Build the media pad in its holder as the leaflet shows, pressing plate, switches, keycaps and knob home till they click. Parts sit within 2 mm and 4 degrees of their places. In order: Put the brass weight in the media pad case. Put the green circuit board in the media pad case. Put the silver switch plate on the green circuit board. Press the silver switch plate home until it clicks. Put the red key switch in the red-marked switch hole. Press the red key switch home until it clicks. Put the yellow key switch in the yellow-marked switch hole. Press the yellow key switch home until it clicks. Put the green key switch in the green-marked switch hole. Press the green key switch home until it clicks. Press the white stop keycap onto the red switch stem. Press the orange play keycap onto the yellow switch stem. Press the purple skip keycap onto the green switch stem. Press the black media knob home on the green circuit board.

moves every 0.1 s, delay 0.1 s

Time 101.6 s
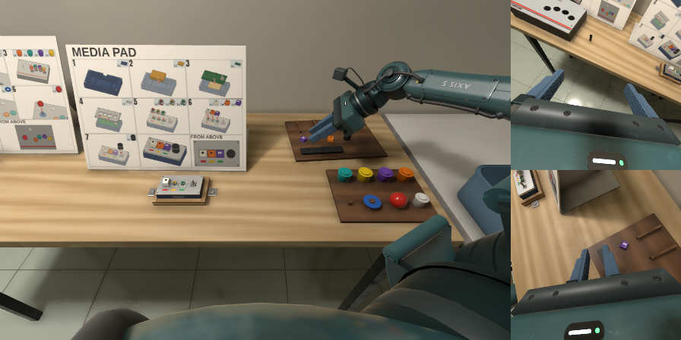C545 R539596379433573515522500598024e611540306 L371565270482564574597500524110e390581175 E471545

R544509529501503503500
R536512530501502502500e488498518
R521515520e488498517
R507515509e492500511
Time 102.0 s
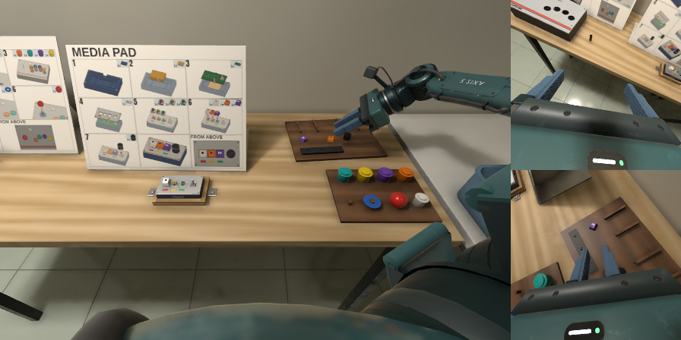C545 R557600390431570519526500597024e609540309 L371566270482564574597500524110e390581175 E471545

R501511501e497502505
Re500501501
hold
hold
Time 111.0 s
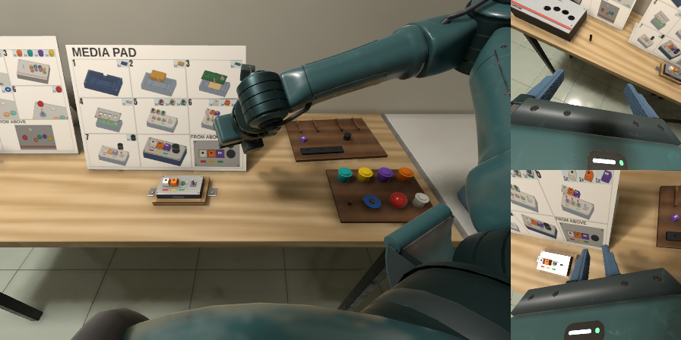C545 R492584357480579558595501532024e576524332 L371565270482564574597500524110e390581175 E471545

R538505514496532499500e501498499
R538506515496532499500
R538507517497532500500
R537508519497532501500
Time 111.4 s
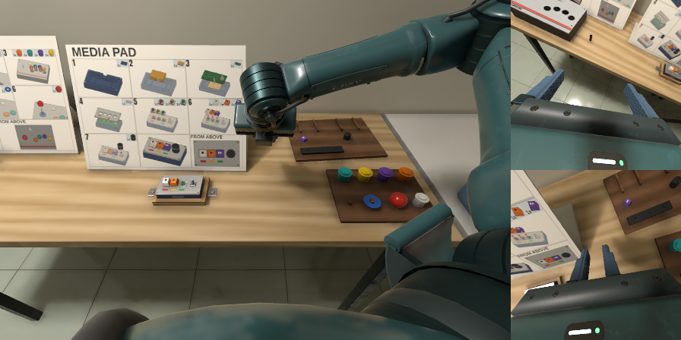C545 R510587363511583555598500480024e577524332 L371565270482564574597500524110e390581175 E471545

R537511523496532501500
R536514528497531501500
R532518533498528501500e496507503
R528520538498524501500e491507505
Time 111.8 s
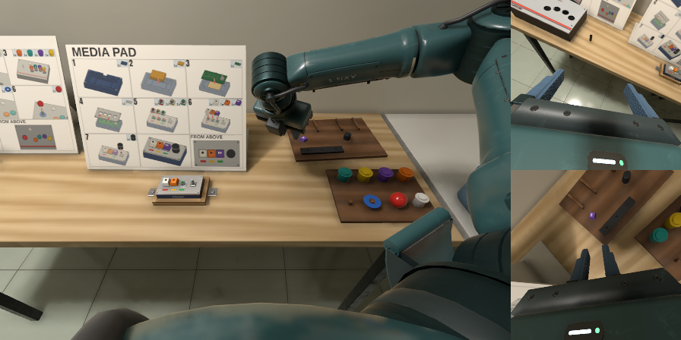C545 R523591372530585543582500443024e578527332 L371565270482564574597500524110e390581175 E471545

R519521541499516501500
R511522540500510501500
R504520527
R500517511
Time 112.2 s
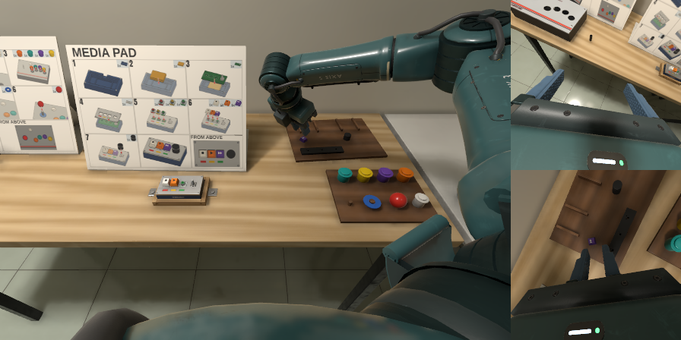C545 R533601390539587531563500422024e572533335 L371566270481564574597500524110e390581175 E471545

R499510502
hold
R500500500500500500500
hold
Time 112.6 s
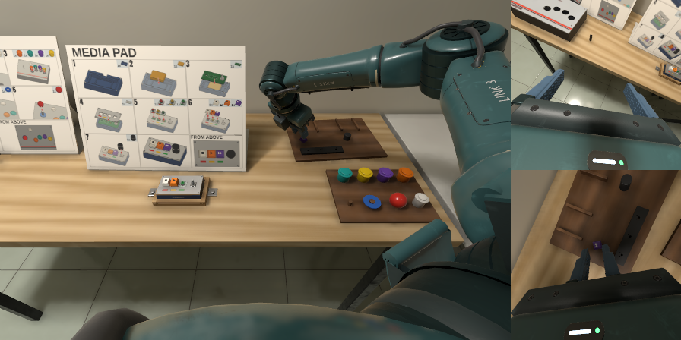C545 R532605392539587532563500423024e571534335 L371566270482564574597500524110e390581175 E471545

R500500501
R504501503
R509504505
R510508506
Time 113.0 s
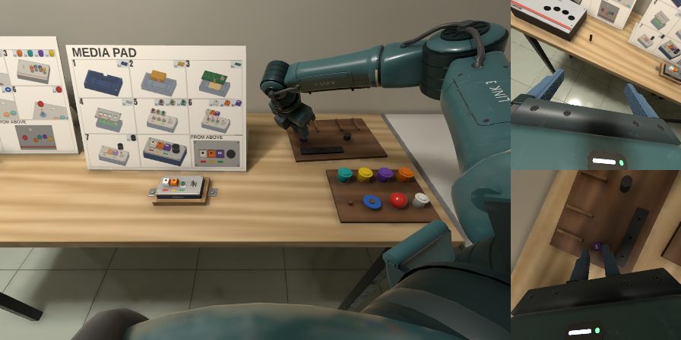C545 R534605393539587531563500422024e572534335 L371566270482564574597500524110e390581175 E471545

R508510505
R505511503
R503511502
R501509501
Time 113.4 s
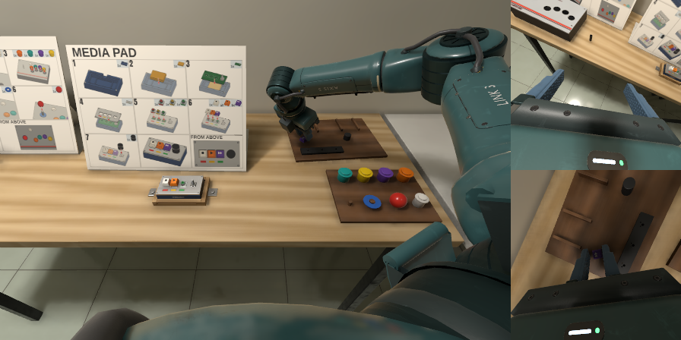C545 R537609394539587531563500422024e572536335 L371566270482564574597500524110e390581175 E471545

R501506500
R500503500
hold
hold
R500502500500500500476
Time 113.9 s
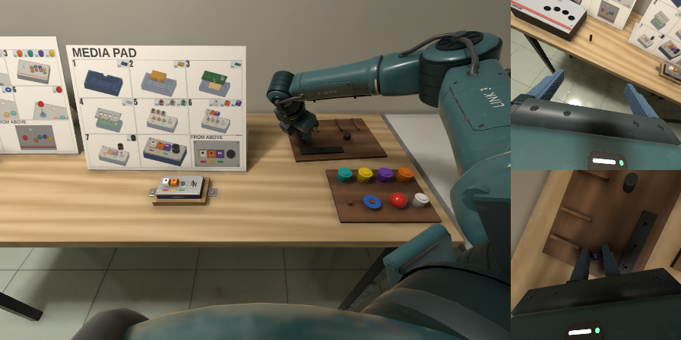C545 R537611395539587532563500422024e572537335 L371566270481564574597500524110e390581175 E471545

hold
hold
hold
R501497499
